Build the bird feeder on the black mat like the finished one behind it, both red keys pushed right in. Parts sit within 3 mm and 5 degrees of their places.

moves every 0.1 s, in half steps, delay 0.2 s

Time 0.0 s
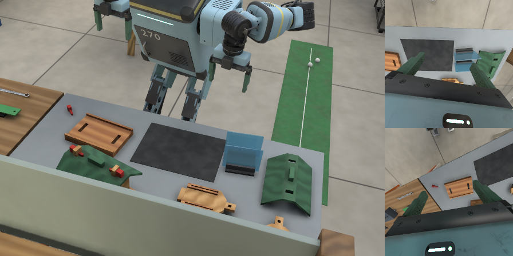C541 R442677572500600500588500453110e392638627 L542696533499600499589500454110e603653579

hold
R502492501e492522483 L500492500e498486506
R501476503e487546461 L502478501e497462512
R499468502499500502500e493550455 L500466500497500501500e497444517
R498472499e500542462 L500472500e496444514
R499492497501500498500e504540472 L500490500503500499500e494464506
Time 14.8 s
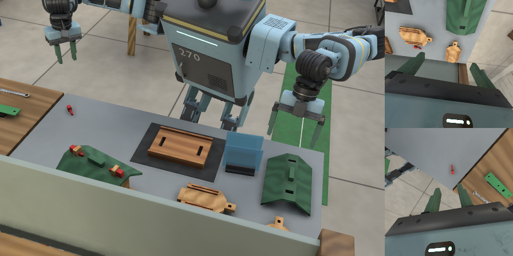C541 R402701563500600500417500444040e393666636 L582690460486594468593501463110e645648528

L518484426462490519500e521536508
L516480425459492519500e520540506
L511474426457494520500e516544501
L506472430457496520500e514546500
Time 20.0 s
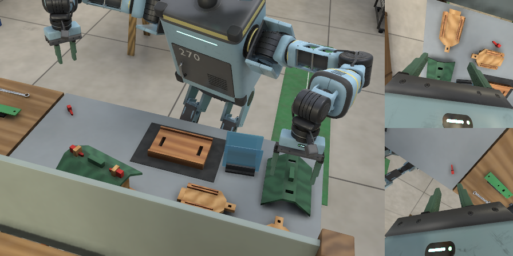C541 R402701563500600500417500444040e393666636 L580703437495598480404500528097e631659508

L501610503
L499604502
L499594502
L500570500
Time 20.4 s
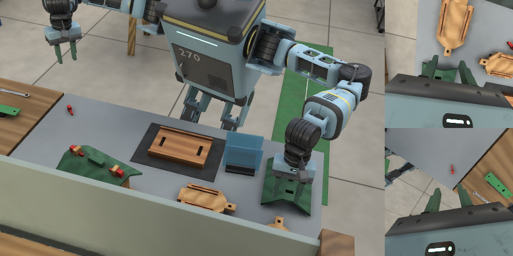C541 R402701563500600500417500444040e393666636 L581725437495598480404500527050e633670507

L502546501
L500522500
hold
L500500500
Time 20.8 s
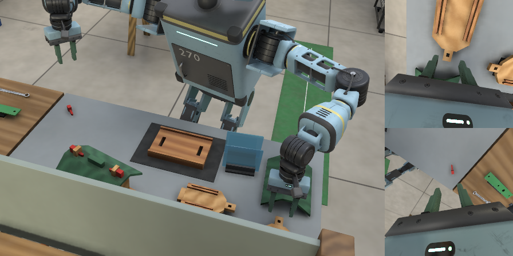C541 R402701563500600500417500444040e393666636 L581742437495598480404500526050e633674506

hold
L500502500
L500512496
L502524489499502502500
L500534488
L500538488e488500493
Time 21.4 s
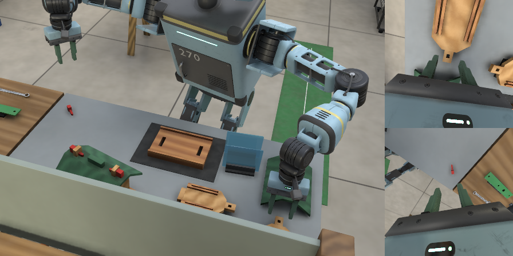C541 R402701563500600500417500444040e393666636 L581743437495598480404500527050e632675506

L500536493
L499526494
L501516498
hold
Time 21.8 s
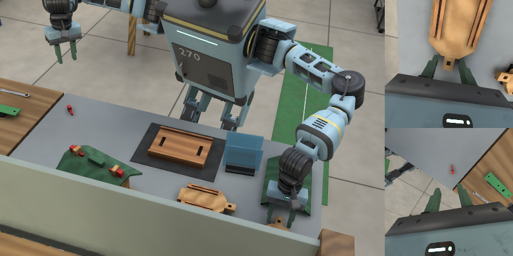C541 R402701563500600500417500444040e393666636 L581752434494598480404500527050e630676504

hold
hold
L500500500499500502460
L500500500499500502460
L499500502500500500460
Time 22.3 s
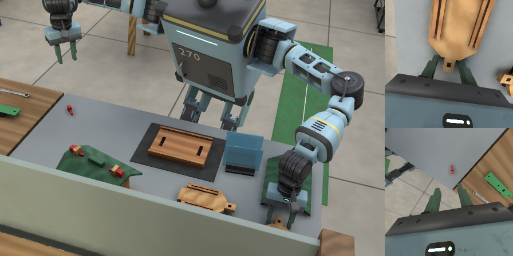C541 R402701563500600500417500444040e393666636 L581753434494598479404500527050e629676503

L499500502500500500472
hold
hold
L499488502501500498500
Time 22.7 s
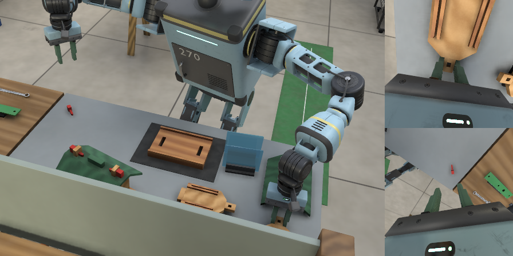C541 R402701563500600500417500444040e393666636 L580753434493597479404499527024e630676504

L493466507501498498500
L473446523507492497500
L449440548517482496500
L425440566522476495500
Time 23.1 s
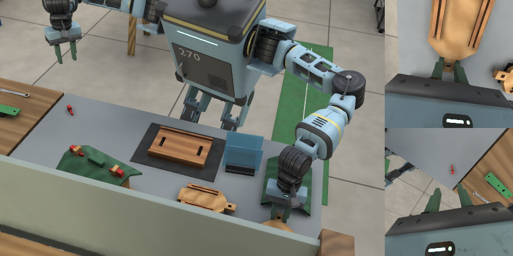C541 R402701563500600500417500444040e393666636 L579748436494598480403500526024e630676504

Re501500498 L413444575527474495500e453464477
L406446578528472496500e442462475
L403446579530468498500e438468475
L400446576532468501500e434470477
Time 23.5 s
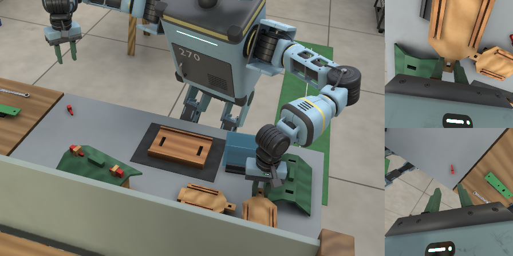C541 R402701563500600500417500444040e393666636 L563735450499600497400499508024e624669501

L398446573533466504500
L397448570535464505500
L393444569535464508500
L390448570537460512500
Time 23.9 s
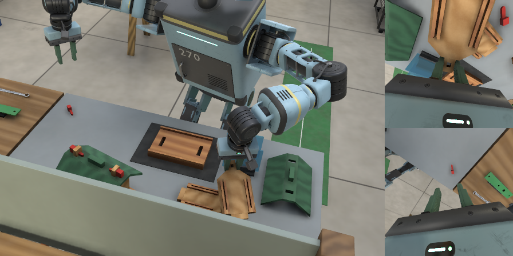C541 R402701563500600500417500444040e393666636 L541723467496598521401499483024e610663496

L388450569540456516500e458494492
L388452569543452522500
L389454572544448528500
L399460574543446534500
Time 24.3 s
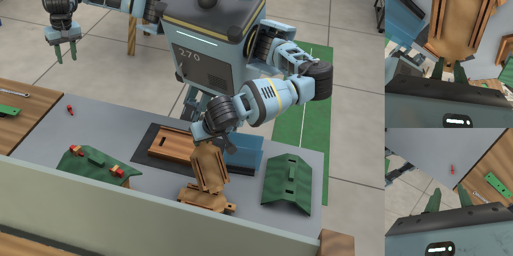C541 R402701563500600500417500444040e393666636 L517712482476586545411500454024e599661493

L413466575539446539500
L430474577536446541500
L447482577528450541500
L459490576524454541500
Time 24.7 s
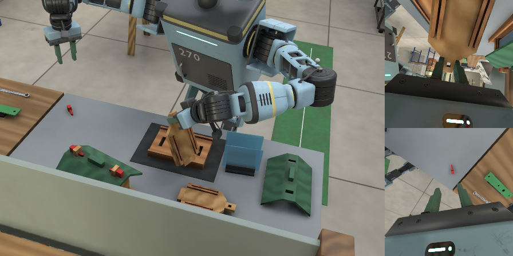C541 R402701563500600500417500444040e393666636 L496703498438559551436500423024e602666493

L471502576519458541500
L480514570514464535500
L490528546508476521500
L498534522503490511500
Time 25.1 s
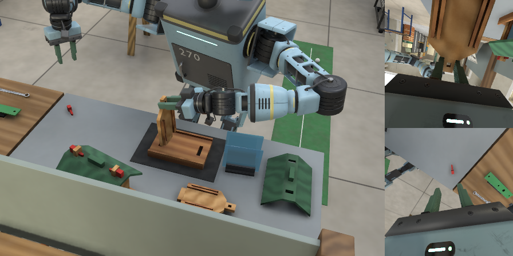C541 R402701563500600500417500444040e393666636 L487703515410529534465500406024e612674495

L501524506
hold
L500500500
hold
